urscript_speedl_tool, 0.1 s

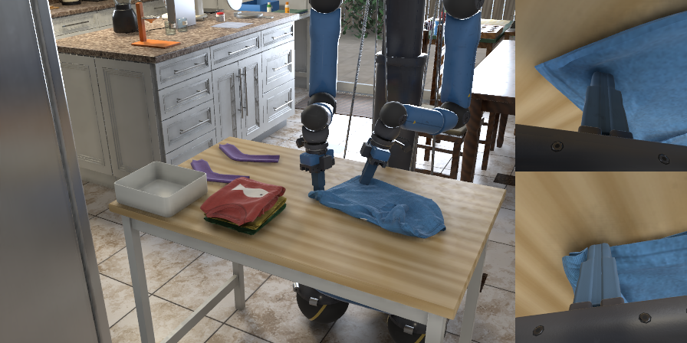R 158 708 1416, 6 99 -9, 79 1 61, 0. L 306 707 1479, -31 95 4, 3 6 -100, 0. Base. Camera 1505, -1 41 91, 100 3 0

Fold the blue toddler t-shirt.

speedl(in_tool([0.003, -0.054, -0.004, 0.00, 0.00, 0.00]), a=5) # right
rq_move(255) # right
speedl(in_tool([0.000, 0.000, 0.000, 0.00, 0.00, 0.00]), a=5) # left
rq_move(255) # left
set_base([0.000, 0.000, 0.00])
